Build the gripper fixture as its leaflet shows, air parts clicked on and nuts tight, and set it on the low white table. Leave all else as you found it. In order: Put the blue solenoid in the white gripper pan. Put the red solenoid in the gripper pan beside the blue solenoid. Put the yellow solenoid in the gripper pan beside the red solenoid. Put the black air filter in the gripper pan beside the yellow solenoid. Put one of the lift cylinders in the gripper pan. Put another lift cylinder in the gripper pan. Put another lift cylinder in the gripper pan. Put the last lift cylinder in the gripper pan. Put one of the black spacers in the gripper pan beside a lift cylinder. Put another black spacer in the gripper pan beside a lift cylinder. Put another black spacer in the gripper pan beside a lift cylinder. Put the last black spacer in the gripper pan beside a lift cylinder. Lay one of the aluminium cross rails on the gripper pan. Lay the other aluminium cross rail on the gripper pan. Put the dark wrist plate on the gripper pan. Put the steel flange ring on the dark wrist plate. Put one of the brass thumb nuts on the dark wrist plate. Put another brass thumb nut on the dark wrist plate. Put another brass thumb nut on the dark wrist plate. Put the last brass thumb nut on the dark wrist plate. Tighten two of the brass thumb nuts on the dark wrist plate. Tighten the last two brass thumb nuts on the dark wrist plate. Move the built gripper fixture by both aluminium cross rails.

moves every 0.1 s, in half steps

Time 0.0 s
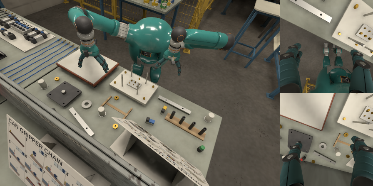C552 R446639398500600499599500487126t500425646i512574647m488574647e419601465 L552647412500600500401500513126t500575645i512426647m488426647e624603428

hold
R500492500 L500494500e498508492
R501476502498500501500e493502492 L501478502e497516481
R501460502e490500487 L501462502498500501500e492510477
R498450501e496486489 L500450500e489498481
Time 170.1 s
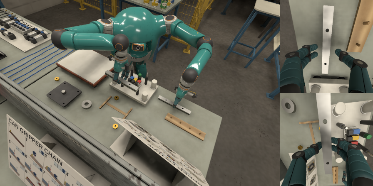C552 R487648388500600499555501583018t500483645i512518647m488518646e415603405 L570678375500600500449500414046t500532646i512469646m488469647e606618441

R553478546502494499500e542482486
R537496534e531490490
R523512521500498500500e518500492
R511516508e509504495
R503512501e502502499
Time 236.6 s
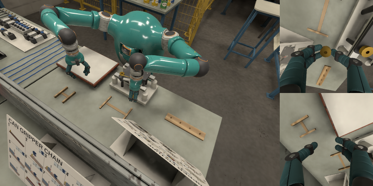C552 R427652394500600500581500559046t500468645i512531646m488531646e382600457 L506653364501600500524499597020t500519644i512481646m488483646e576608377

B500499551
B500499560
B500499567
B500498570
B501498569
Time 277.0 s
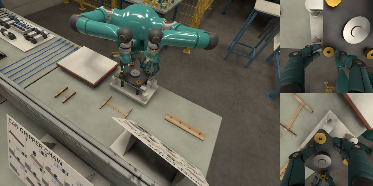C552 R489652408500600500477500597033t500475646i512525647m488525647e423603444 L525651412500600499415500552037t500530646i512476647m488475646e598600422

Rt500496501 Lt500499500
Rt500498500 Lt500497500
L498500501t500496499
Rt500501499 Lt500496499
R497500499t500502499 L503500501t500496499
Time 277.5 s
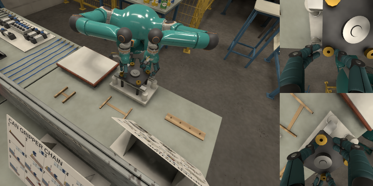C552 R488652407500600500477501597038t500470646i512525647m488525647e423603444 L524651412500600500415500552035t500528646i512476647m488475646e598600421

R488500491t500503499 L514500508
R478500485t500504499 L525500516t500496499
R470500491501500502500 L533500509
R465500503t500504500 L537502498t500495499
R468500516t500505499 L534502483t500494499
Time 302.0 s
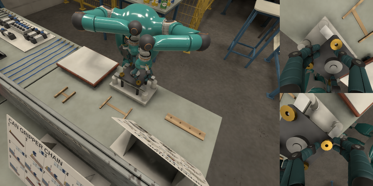C552 R499652427500600500477500597033t500475645i512525647m488525647e427599444 L514651396500600500403500477036t500529646i512476646m488476647e585599416

R470500521 L537500496
R469500526e464494513 L531500483t500496499
R475502530e473490513 L524500469t500496499
R487502535t500505499 L511502462
R502500537t500506499 L498500463
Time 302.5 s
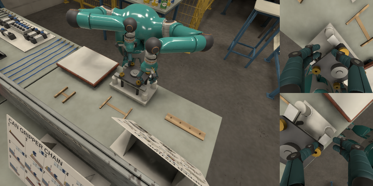C552 R493652434499600500478500597037t500471646i512525647m488525647e420598447 L520651390500600500403500477029t500522644i512476646m488475647e590600417

R518500533t500507499 L484502470t500503501
R532500525t500506499 L474500478t500504501
R541500512t500502500 L466500489t500507502
R537502498t500499501 L460500502t500509502
R530502484t500497501 L462500519t500510502
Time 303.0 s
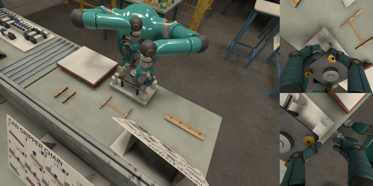C552 R502652438500600501477499597027t500480644i512525647m488525647e426597445 L514651385500600500403500476030t500522645i512476646m488475647e583601414

R519500473t500496501 L468500534t500510502e485492497
R508498468t500493502 L485500543t500505501e498488505
R496500463t500492502 L502498537
R482502464t500491502 L516500528t500498500
R467502470t500490502 L522500520t500495499
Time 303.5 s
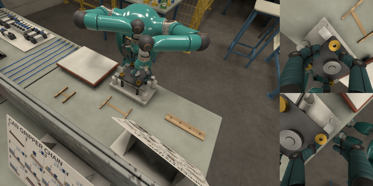C552 R502652430500600500476500597035t500473646i512525647m488525647e429598444 L513651395500600500403499477039t500532646i512476646m488475647e584599415

R457502485t500494501 L530502509t500494499
R460502502 L533500498t500493499
R470500516t500501500 L534500483t500492499
R480500525t500503499 L528500468t500493499
R491502530t500505499 L512502459t500496499
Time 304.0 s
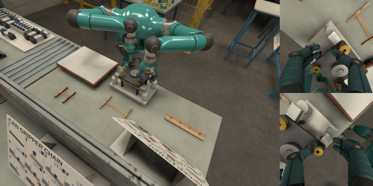C552 R494652433500600500477500597040t500468647i512525647m488525647e420598446 L520651392500600500403500477030t500523645i512476646m488475647e590599418

R503502535t500506499 L497502461t500499500
R518500536t500508498 L484500470t500502500
R533500530t500508498 L475500480t500505501
R543500512t500505499 L468500492t500507501
R541500496 L463500502t500509502
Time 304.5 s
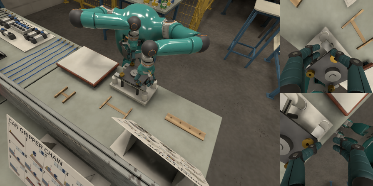C552 R500652439500600500477500597029t500479644i512525647m488525647e424597446 L515651385500600500403500476027t500519644i512476646m488475647e584600415

R531500481t500498501 L462500519t500510502
R520500475t500497501 L467498532t500510503
R511500483t500494502 L482500529t500506501
Rt500492502
Rt500492502 Lt500497499
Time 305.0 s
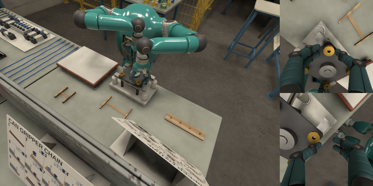C552 R504652436500600501477499597030t500478645i512525647m488525647e429597444 L510651390500600500403500477038t500531646i512476646m488475647e581600414

Rt500493501 L499500498500500500500t500496499
Rt500494501 Lt500495499
Rt500495501
Lt500496500
hold
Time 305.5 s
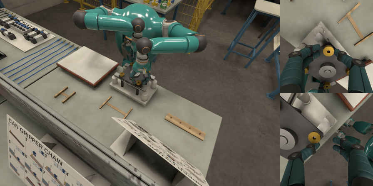C552 R504652435500600501477499597034t500473646i512525647m488525647e429597444 L510651389500600500403500477035t500528646i512476646m488475647e581600414

R497500490 L502500508t500496500
R495500475497500499500 L506502524t500496499
R486500467 L514502529t500495499
R475500471t500498500 L524502528
R467502482500502500500 L532502517
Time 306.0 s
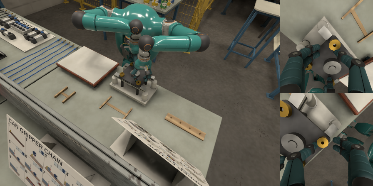C552 R500652429500600499477501597038t500470646i512525647m488525647e427598444 L513651395500600500403500477035t500528646i512476646m488475647e585600415

R465502494t500502500 L538502502t500493498e530494513
R468500509t500504500 L535500490
R475500521t500504499 L530500476
R484502529t500505499 L518502467
R496500534t500506499 L504500466t500503501
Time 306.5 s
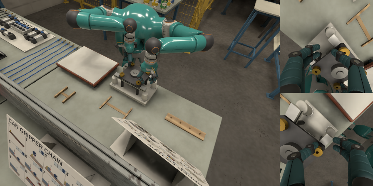C552 R493653433500600499478501597037t500470646i512525647m488525647e420598447 L520651390500600500403500477029t500521644i512476646m488475647e590599418

R510500535t500507499 L490500469t500504501
R525498532 L479500475
R536500519t500504499 L471500484t500505501
R540502503 L464502497t500506501
R534502488t500498500 L463502511t500507502
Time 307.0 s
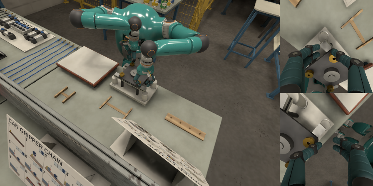C552 R501653438500600500477500597027t500481644i512525647m488525647e424597445 L514652385500600500403500476029t500522644i512476646m488475647e584600415

R527500478t500496501 L466500526t500508502
R516500471t500493501 L477500540
R503498464t500491502 L494500542
R489500463t500490502 L510500535t500498500
R474502466t500490502 L521502525
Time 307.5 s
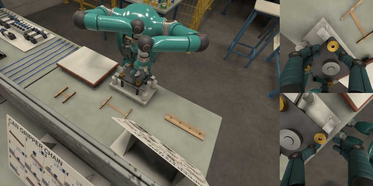C552 R503652431501600500477501597034t500474645i512525647m488525647e429598444 L512651394500600500403500477039t500531647i512476646m488475647e583600415

R462502477t500493502 L528502514t500495499
R460500495 L533500502t500494499
R466500509t500501500 L535500490t500493498
R475500521t500504499 L534500474t500492498
R485500527t500506499 L523500462e507496505
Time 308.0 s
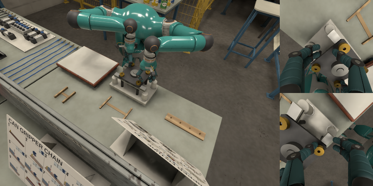C552 R494653432500600499477501597039t500469646i512525647m488525647e420599446 L520651393500600500403500477031t500523645i512476646m488475647e590600417

R497502531t500507499 L505502460
R510500535t500508499 L491500466t500501500
R525500532 L478500473t500503501
R538500520t500505499 L472502486t500504501
R541500505 L467502498t500506502
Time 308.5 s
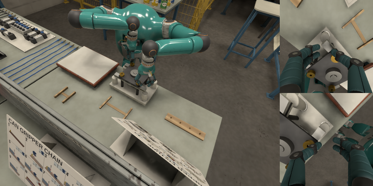C552 R498653439500600499478501597028t500480645i512525647m488525647e422598446 L516652385500600500403500476027t500520644i512476646m488475647e585600415

R535502490t500498500e535490492 L463502511t500507502
R526502477t500496501e533494493 L466500526t500508502
R515500469t500495501 L477500540t500508502
R503498464t500492502 L494500542
R489500463t500490502 L510502535t500499500
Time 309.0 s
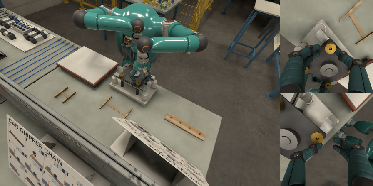C552 R504653433501600500476500597028t500480644i512525647m488525647e429597444 L511652393500600500403500477038t500531647i512476646m488475647e582600414

R474502466t500490502 L522502527t500498500
R460502477t500492502 L529502516t500495499
R459502495 L534502504t500494499
R466500509 L535500490t500492499
R477500520t500503499 L532500475t500492498
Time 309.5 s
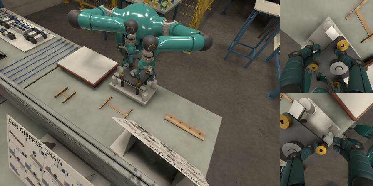C552 R495653431500600499477501597039t500469647i512525647m488525647e422598446 L518652395500600500402500478034t500526646i512476646m488475647e589600417

R486502519t500505499 L524502469t500493498
R493502508t500506499
R497500504t500507499 L503500496t500501500
Rt500507499 L501498502t500502501
Rt500506498 Lt500503501
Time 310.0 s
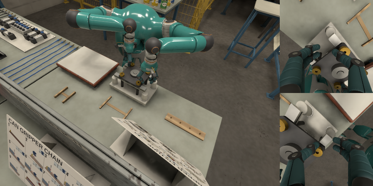C552 R493653432500600499477501597034t500473646i512525647m488525647e419598447 L520652392500600500403500477031t500524645i512476646m488475647e591600417

hold
Rt500504498
R504500511t500503499 L498500492
R508498527 L495500478t500502500
R517498531502498499500t500501500 L488502470t500503501
R526500527t500500501 L478502473t500505501
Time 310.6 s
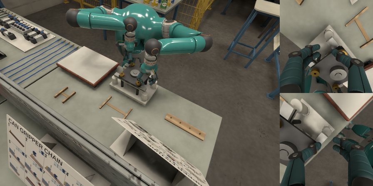C552 R494653437500600500477500597030t500478644i512525647m488525647e420597447 L519652388500600500403500477029t500522644i512476646m488475647e589601416

R532500517t500498501 L470502482t500506502
R536500503t500497501 L461502496t500507502e466494489
R533500489t500497501 L461502512t500508502e471492493
R525500479t500496501 L466500526
R514500472t500495501 L479502537t500504501
